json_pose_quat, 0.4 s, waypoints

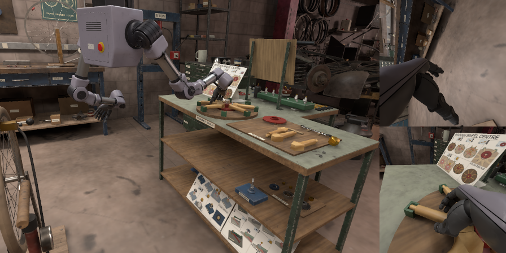R 628 -200 855, -15 41 -90, 92 39 2, 34, tips 15 22 124, 23 71 125, 5 72 125, -11 41 64, -27 38 58. L 188 446 667, -52 1 -85, -22 -97 12, 96, tips 15 12 123, 26 -105 124, 5 -106 125, -16 -106 122, -40 -102 103. Base. Camera -725 -1073 1232, 74 58 -33, 63 -78 4
{"right": {"position": [0.628, -0.200, 0.855], "rotation": [0.181, -0.534, -0.815, -0.133], "gripper": 0.034, "thumb": [0.015, 0.022, 0.124], "index": [0.023, 0.071, 0.125], "middle": [0.005, 0.072, 0.125], "ring": [-0.011, 0.041, 0.064], "little": [-0.027, 0.038, 0.058]}, "left": {"position": [0.188, 0.446, 0.667], "rotation": [0.030, 0.954, -0.124, -0.271], "gripper": 0.096, "thumb": [0.015, 0.012, 0.123], "index": [0.026, -0.105, 0.124], "middle": [0.005, -0.106, 0.125], "ring": [-0.016, -0.106, 0.122], "little": [-0.040, -0.102, 0.103]}, "base": [0.000, 0.000, 0.000]}

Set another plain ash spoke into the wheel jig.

{"right": {"position": [0.628, -0.201, 0.935], "rotation": [0.181, -0.534, -0.815, -0.132], "thumb": [0.015, 0.022, 0.125], "index": [0.023, 0.072, 0.125], "ring": [-0.011, 0.040, 0.066], "little": [-0.027, 0.038, 0.059]}, "left": {"position": [0.188, 0.445, 0.667]}}
